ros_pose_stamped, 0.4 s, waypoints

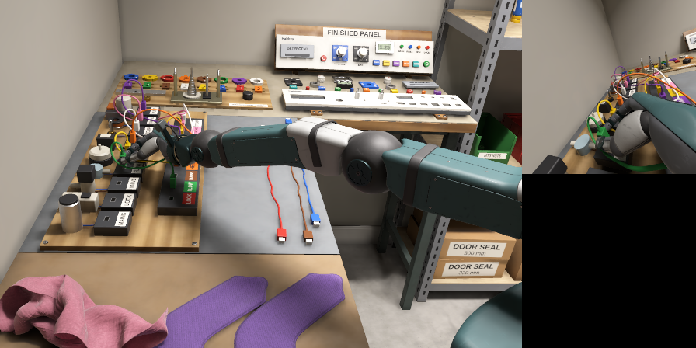R 894 343 63, 43 76 -48, 87 -48 2, 6, tips 15 32 124, 16 61 125, 7 45 64. Base. Camera -105 647 608, 72 -48 -49, -53 -85 6
pose: {position: {x: 0.8938, y: 0.3428, z: 0.0632}, orientation: {x: -0.740, y: -0.440, z: -0.441, w: 0.252}}
gripper: {position: 0.0058}
thumb: {thumb_x: 0.0154, thumb_y: 0.0321, thumb_z: 0.1245}
index: {index_x: 0.0159, index_y: 0.0609, index_z: 0.1252}
middle: {middle_x: 0.0069, middle_y: 0.0449, middle_z: 0.0637}
base: {forward: 0.0000, left: 0.0000, turn_left: 0.000}

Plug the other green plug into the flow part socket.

pose: {position: {x: 0.8939, y: 0.3424, z: 0.0606}, orientation: {x: -0.740, y: -0.440, z: -0.441, w: 0.252}}
gripper: {position: 0.0000}
thumb: {thumb_x: 0.0156, thumb_y: 0.0400, thumb_z: 0.1225}
index: {index_x: 0.0168, index_y: 0.0542, index_z: 0.1233}
middle: {middle_x: 0.0069, middle_y: 0.0449, middle_z: 0.0639}
